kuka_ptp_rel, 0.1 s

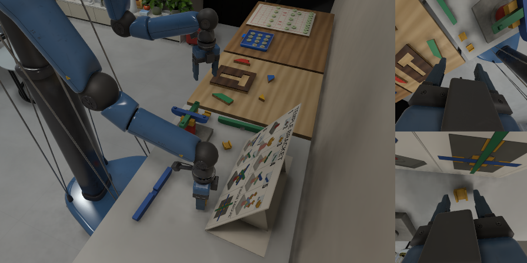R joints 3 19 49 0 -68 -6, 511 -236 34, -1 0 -100, 6 -100 0, 57. L joints 0 -2 107 0 -105 -56, 421 217 205, 0 0 -100, -82 -57 0, 70. Torso joints 839. Base. Camera 590 -707 842, -14 68 -72, 97 22 2

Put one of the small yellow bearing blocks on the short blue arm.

R: PTP_REL {A1 0.00, A2 0.59, A3 -1.92, A4 0.00, A5 1.36, A6 0.00}
R: GRIP(57.0)
L: PTP_REL {A1 0.01, A2 -0.10, A3 0.15, A4 0.00, A5 -0.02, A6 -0.01}
